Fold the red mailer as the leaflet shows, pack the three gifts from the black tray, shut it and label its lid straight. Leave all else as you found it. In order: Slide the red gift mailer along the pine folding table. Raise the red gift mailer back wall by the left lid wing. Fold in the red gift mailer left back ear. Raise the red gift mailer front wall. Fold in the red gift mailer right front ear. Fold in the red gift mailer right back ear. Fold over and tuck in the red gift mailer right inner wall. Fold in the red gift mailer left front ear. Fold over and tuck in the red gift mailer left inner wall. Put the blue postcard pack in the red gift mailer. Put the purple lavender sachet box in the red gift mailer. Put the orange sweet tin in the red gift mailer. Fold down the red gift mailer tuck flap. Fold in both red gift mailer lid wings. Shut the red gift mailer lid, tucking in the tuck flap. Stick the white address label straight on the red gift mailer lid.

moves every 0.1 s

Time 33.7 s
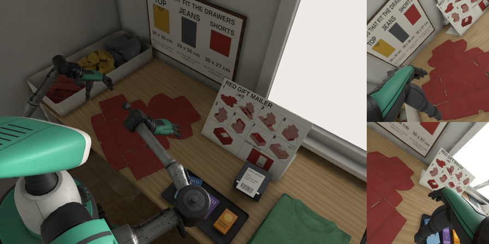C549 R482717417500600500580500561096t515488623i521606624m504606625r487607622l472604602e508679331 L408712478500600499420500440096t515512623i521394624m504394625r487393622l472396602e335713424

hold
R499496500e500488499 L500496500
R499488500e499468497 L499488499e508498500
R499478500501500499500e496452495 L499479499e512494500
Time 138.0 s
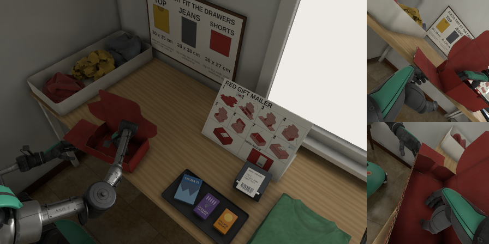C549 R434761434513598487430519568040t515519624i521574626m505574625r488575622l473577610e436701345 L376768437598515485485497401060t515491624i521416626m504416625r488415622l472413609e272730365

L504477500508505512500i500500499
L506479500510505513500t500499500i500501499m500501500l500501500
Rm499500500 L507481501510508511500i501501500
Ri500520500 L508484503508512509500
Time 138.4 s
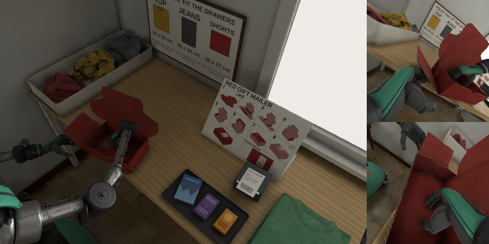C549 R434761434513598487430519568040t515519624i521574626m504574625r488575622l473577610e436701345 L377760437592534480477506403059t515490624i520416625m504416625r488415622l472414609e256723387

L509487506506515507500i502501500
L510489507506517506500t500501500i502499500m500499500l500499500
L512491508506518506500
L513491507507518506500i501497500
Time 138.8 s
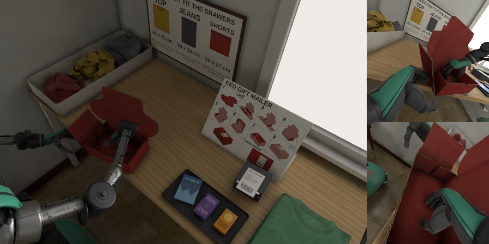C549 R434761434514598487430519568040t515519624i521574625m504574625r488575622l473577610e436701345 L381755438582544464455511411059t515490624i521418625m504416625r488415622l472413609e253711415

L515492507508516507500i501496500
L515492507510513507500t500501500i501495500m500499500r500499500l500499500
L512493507513509504500t500503500i501493500m500497500r500497500l501500500
L509493505516506499500i501492500l501500500
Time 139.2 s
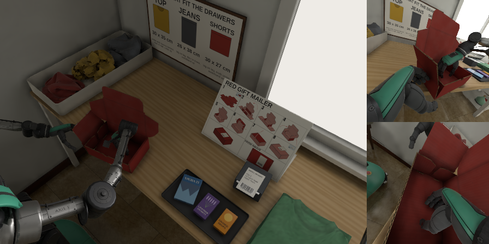C549 R434761434513598487430519568040t515519624i521574625m504574625r488575622l473577610e436701345 L385752440570556457438518423061t515492624i521417625m504414625r488414622l473412609e259699432

L507493502518505495500i501492500l500499500
Ri499520500 L506493501518504493500i502492500l500499500
L506493501518503493500i503492500
L505492502519503493500l500499500e501535461
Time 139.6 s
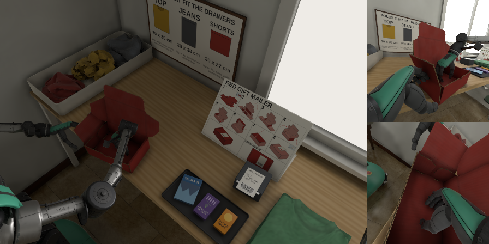C549 R434761434513598487430519568040t515519624i521574625m504574625r488575622l473577610e436701345 L387750441572561468436540434065t515493624i520414625m504413625r488412622l473412609e258709423

Ri500521501m501500500 L505492503519503493500e505535458
L504494503519502492500e509534456
L504495503519502492500i503495500e513532457
L505496502519503493500t500502500i503493500m500498500r500498500l500498500e517528461
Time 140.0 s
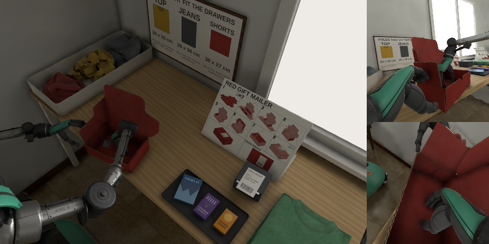C549 R434761434514598487430519568040t515519624i521574626m504574625r488575622l473577610e436701345 L388747442577560482440562450066t515494624i521412625m504413625r488412622l473411609e261722407

L506496503517505496500t500505500i503489499m500495500r500494500l499495498
L508496503516508500500t500505500i503489499m500495500
Ri500521500 L509496504515511503500i502489499
L512496502515513505500
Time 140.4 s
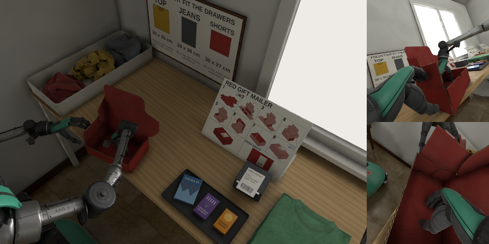C549 R434761434514598487430519568040t515519624i521573626m505574625r488575622l473577610e436701345 L390745444577563488437572473074t515498624i521411626m504408625r488407622l473409608e266726404

L514497501515513506500i503487498
L514498500515513507500i504487498
Ri501522499 L513500501514512507500i504490498
L512502501514512506500t500498500i502496499m500502500r500501500l500499500
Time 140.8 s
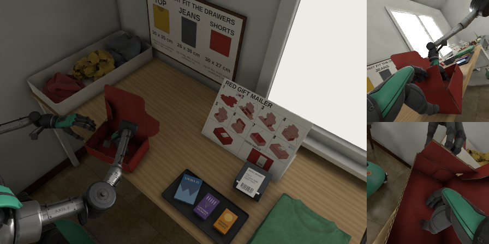C549 R434761434514598487430519568040t515519624i521574626m505574625r488575622l473577610e436701345 L394744444569571489428570499080t515499624i522400625m504407625r488407622l473409608e270722415

L515507500510512506500i499506501r500503500
L519513497506511506500t500498500i498509501m500502500
Rm499500500 L516512497502507504500i499509501
L509507499i499502500
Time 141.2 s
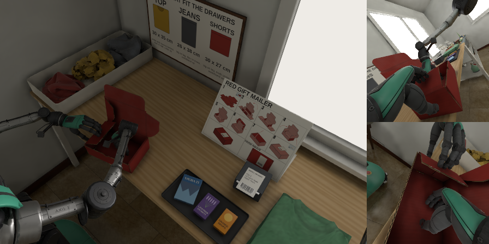C549 R434761434514598487430519568040t515519624i521575625m504574625r488575622l473577610e436701345 L400747443563577487425564517073t515497624i521407625m504410625r488409622l473408608e277722421

Li500503500
Ri500520501 Li500502500
Rm500501500 L501501502500500501500t500498500m500502500r500501500l500503501
L501504497501501506500t500499500m501500500r500504500
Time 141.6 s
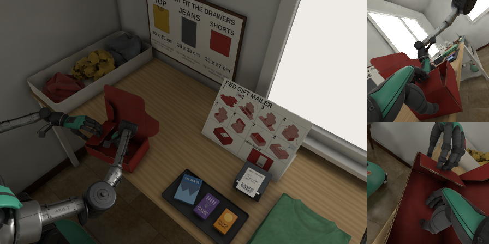C549 R434761434514598487430519569040t515519624i521575625m504574625r488575622l473577610e436701345 L401747443563577486425564517072t515496624i521409625m504410625r488410622l473409608e278722421

L501507491502501511500t500491500i500505500m500503500r500506500l500505501
L501509489503502514500t501478499i500512500m500507500
Ri500520501 L500508491503502515500t502463494i500521499m500512499r500504500l500503500
L501507495503501514500t504458488i500526497m501516498r500506500l499505500e504487517
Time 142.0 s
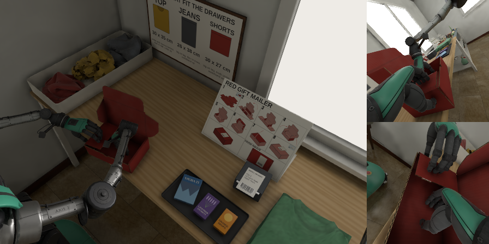C549 R434761434513598487430519568040t515519624i521574625m504575625r488575622l473577610e436701345 L400750439548587488415549521048t513481624i521419625m504416625r488416622l473414609e278717428

L502506497503500512500t505470491i500517497m500510498e507490514
L505504498502500510500t506473491i499515497m500512499r500508500l500507500
Ri501522500 L506504498502500510500t506482495i499509498m500507500r500510500l500510500
L506505498502500510500t505489498i500504500m500504501
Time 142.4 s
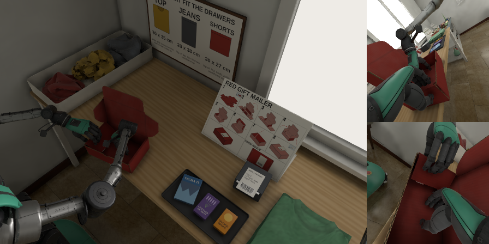C549 R434761435514598487430519568040t515519624i521573626m504575625r488575622l473577610e436701346 L399753439533594492409534522026t513471622i520433624m504429624r488425622l473423610e280714432

Ri501522500 L506506498502500511500t504495499i500499500m500500501r500504500l500504500
L505509499502501511500t502497499i500499500m500499500r500498500l500498500
L504511500502502511500t500498500i500501500m500501500r500497500l500497500
L502512501502503511500t502504501i500496501m500499500r500501500l500500499
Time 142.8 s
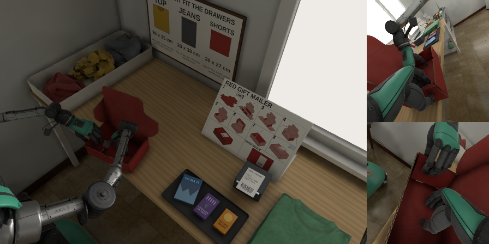C549 R434761434514598487430519569040t515519624i521574626m504575625r488575622l473577610e436701345 L399754439519598496405519525029t513474623i521432624m504428624r488426622l473425610e286713435

Ri501521499 L500512504503504512500t503497501i500499501m500501501r500501500l500505500
L498512506504506513500t503489499i500503500m500502500r500502500
L496511507504507514500t502485497i500508499m500505499r500503499
L496507506503505511500t501493498i500505499m500503499
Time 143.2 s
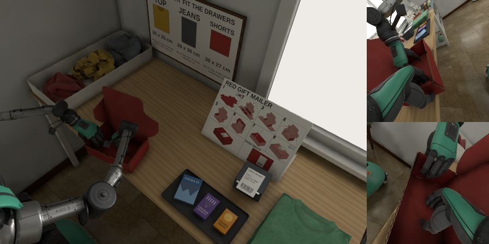C549 R434761434513598487430519569041t515519624i521576625m504575625r488575622l473577610e436701345 L398758440501600500405501532022t516467623i521432625m504429625r488428622l473430610e293712438

Lt500499500m500504500r500501500l500504500
Ri500519501 Lt500492498i500510498m500507499r500502500
Ri500517501 L498505503t502478491i500517495m500510497r500504499
Ri500516501 Lt504466483i499522493m500513496r500506499l500503499
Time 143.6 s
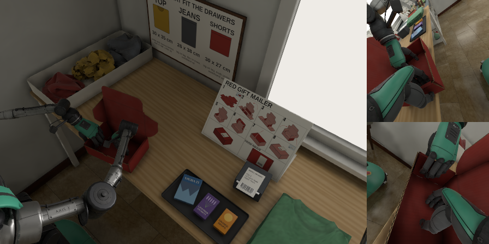C549 R434761434513598487430518569042t515519624i521577625m504575625r488575622l473577610e436701345 L398758441497600502406496534019t516467623i521433624m504431625r488429621l472433610e295711438

Ri500516501
Ri500515501 L498505503499500500500t504466483i499522492m501514496r500505499l500503499
L498504503498500497500r500505499
Ri500515500 L498504503496499494500m501512496r500505499l501502500
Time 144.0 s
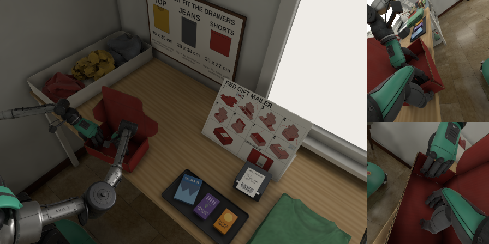C549 R434761434513598487429518569041t515519624i521576626m504575625r488575622l473577610e436701345 L397758441499600501406499535012t516463622i521437624m504435624r488433621l472434609e294711438

L499503503495499493500t503467483i499521493m500511497r500504499l501502500
Ri500515500 L501501501495500492500
L502501501496500492500i500518493m500509497r500502500l500502500
L502501502496499492500
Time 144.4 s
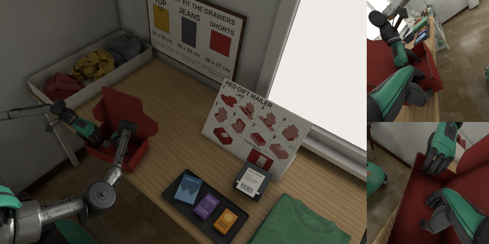C549 R434761435513598487430518569041t515519624i521575625m504575625r488575622l473577610e436701346 L396759441509599495407510535004t515459621i520441624m504439624r488436620l472434609e289712437

L502501502496499491500
L501500502495499491500r500503500l500504499
L501500501495500491500
Ri500515501 L502500501496499493500
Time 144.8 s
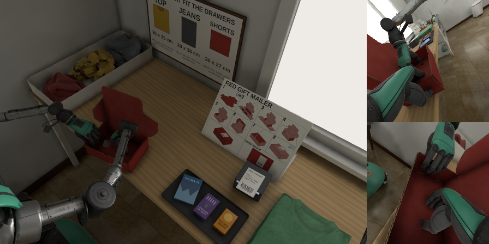C549 R434761435513598487430518568041t515519624i521575625m504575625r488575622l473577610e436701345 L396759441520597489409522534004t516459621i521442624m504439624r487436621l472433609e285714434

L502499501498499495500m500509496r501504499
Ri500514501 L503499501
hold
L503499501501499501500
